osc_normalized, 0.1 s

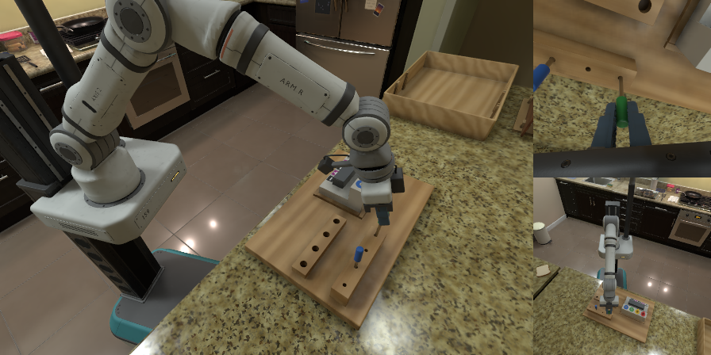R 762 9 134, 32 -1 -95, -2 100 -1, 12. Camera 665 -398 601, -25 68 -69, 96 29 -7

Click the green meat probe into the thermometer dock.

[-0.002, 0.024, 0.130, 0.002, 0.002, 0.028, 1.00]
